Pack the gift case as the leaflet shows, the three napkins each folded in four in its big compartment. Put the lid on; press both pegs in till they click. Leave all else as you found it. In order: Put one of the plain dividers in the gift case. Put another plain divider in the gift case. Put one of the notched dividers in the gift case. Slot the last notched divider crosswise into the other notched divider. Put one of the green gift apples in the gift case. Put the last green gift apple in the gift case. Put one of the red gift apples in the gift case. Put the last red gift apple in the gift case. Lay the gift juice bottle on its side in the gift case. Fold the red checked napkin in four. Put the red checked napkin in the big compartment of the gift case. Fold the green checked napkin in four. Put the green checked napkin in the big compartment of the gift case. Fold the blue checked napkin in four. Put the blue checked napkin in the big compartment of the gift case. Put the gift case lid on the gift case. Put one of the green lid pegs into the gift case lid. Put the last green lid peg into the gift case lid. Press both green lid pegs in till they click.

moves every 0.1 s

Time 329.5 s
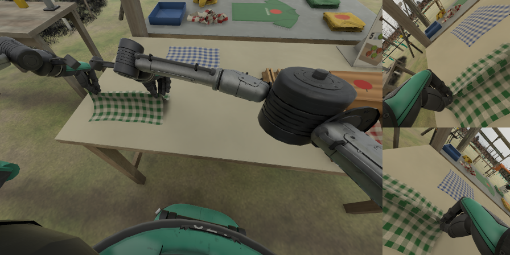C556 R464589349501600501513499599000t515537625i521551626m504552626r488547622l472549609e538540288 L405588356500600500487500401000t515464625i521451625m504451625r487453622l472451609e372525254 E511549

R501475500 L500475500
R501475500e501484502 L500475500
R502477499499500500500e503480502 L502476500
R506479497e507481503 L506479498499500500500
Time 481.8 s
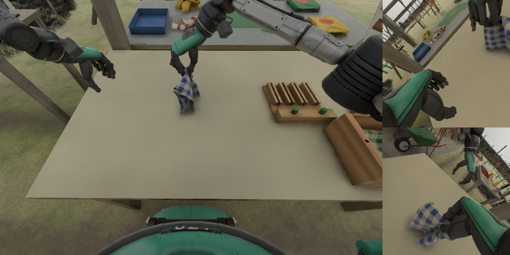C557 R496580357500600500400500492000t515536625i521550625m503549627r487547622l472590609e573539300 L427581351499600501469500405056t515489624i521418625m504418625r487417622l472415609e376541255 E500549

R502483493500502500500
R501483494
R502484494499501500500
R501485494499501500500
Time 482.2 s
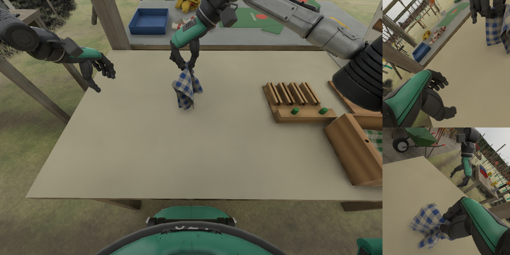C557 R496573355500600500400500493000t515536625i521550625m503549627r487547622l472590609e575537300 L427581351499600501469500405056t515489624i521418625m504418625r487417622l472415609e376541255 E500549

R501487495
R501491496500501500500
R501494498
R501497499
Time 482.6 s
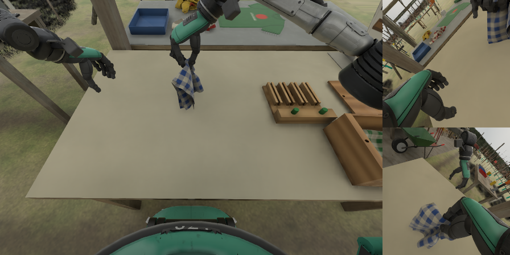C557 R497570354500600500400500495000t515536625i521550625m503549627r487547622l472590609e577535299 L428581351499600501469500405056t515489624i521418625m504418625r487417622l472415609e376541255 E500549

hold
hold
hold
hold
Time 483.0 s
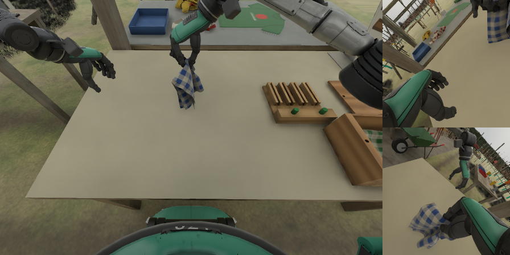C557 R497570354500600500400500495000t515536625i521550625m503549627r487547622l472590609e577535299 L428581351499600501469500405056t515489624i521418625m504418625r487417622l472415609e376541255 E500549

hold
R499500500
hold
hold
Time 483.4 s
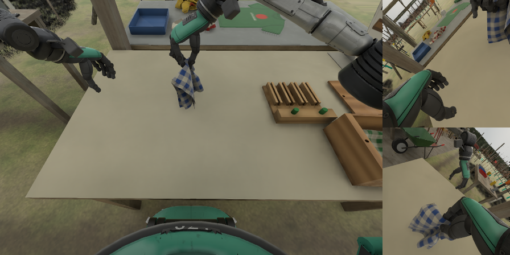C557 R496570354500600500400500495000t515536625i521550625m503549627r487547622l472590609e577535299 L427581351499600501469500405056t515489624i521418625m504418625r487417622l472415609e376541255 E500549

hold
hold
hold
hold
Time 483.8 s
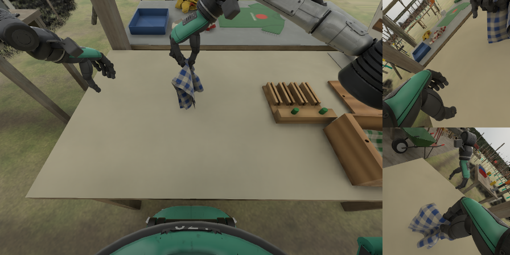C557 R496570354500600500400500495000t515536625i521550625m503549627r487547622l472590609e577535299 L427581351499600501469500405056t515489624i521418625m504418625r487417622l472415609e376541255 E500549

hold
hold
hold
hold
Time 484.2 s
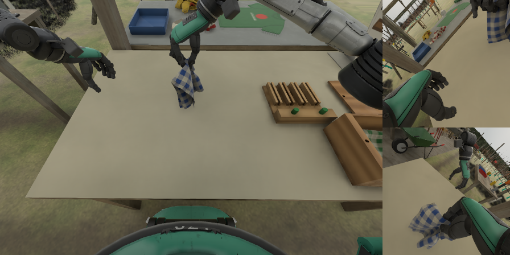C557 R496570354500600500400500495000t515536625i521550625m503549627r487547622l472590609e577535299 L427581351499600501469500405056t515489624i521418625m504418625r487417622l472415609e376541255 E500549

hold
hold
hold
hold
